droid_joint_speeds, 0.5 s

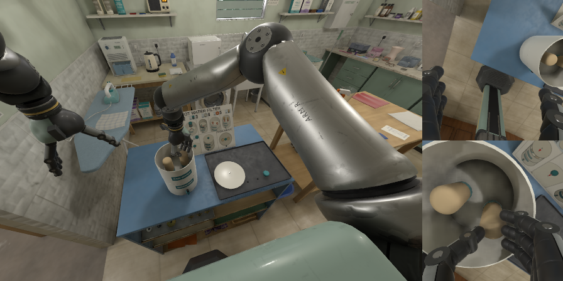R joints 116 -1 -132 81 -51 31 -143, 580 -4 1103, 1 -1 -100, 73 -68 1, 21, tips 0 -19 144, 23 18 146, 0 19 146, -23 19 146. L joints 145 40 -131 111 -75 36 -99, 485 261 1291, 0 1 -100, 35 -94 -1, 126, tips 0 76 145, 23 -74 147, 0 -74 147, -23 -74 147. Torso joints 892. Base. Head -16 46. Camera 133 -20 1620, 67 -19 -72, -27 -96 0

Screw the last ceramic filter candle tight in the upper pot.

[-0.20, 0.12, 0.33, -0.07, -0.37, -0.22, 1.48, 0.96, 0.000, 0.009, -0.003, 0.000, -0.003, -0.001, 0.000, -0.005, -0.001, 0.000, -0.005, -0.001, 0.00, 0.00, 0.00, 0.00, 0.00, 0.00, 0.00, 0.00, 0.000, 0.000, 0.000, 0.000, 0.000, 0.000, 0.000, 0.000, 0.000, 0.000, 0.000, 0.000, 0.000, 0.000, 0.000, 0.000, 0.00, 0.00]
